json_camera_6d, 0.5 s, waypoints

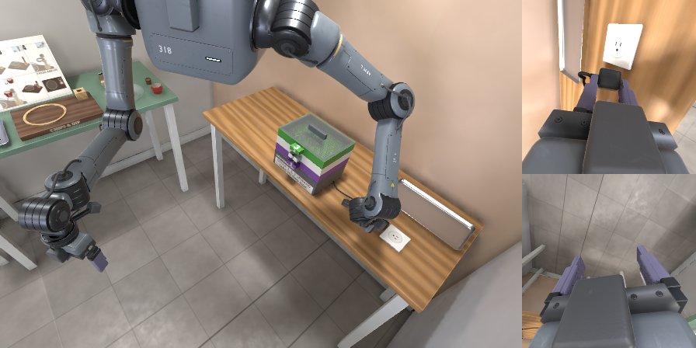R -469 228 725, -7 68 73, -96 -25 14, 94. L 429 174 983, 60 30 74, -60 78 16, 39. Base. Camera 876, 7 -68 -73
{"right": {"position": [-0.469, 0.228, 0.725], "rotation": [-0.278, 0.685, -0.673, -0.958, -0.251, 0.140], "gripper": 0.094}, "left": {"position": [0.429, 0.174, 0.983], "rotation": [0.534, 0.542, -0.649, -0.597, 0.785, 0.164], "gripper": 0.039}, "base": [0.000, 0.000, 0.000]}

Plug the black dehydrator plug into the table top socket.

{"right": {"position": [-0.468, 0.228, 0.726], "rotation": [-0.278, 0.685, -0.673, -0.958, -0.251, 0.140], "gripper": 0.094}, "left": {"position": [0.459, 0.185, 0.974], "rotation": [0.816, -0.092, -0.570, -0.059, 0.969, -0.241], "gripper": 0.029}, "base": [0.000, 0.000, 0.000]}
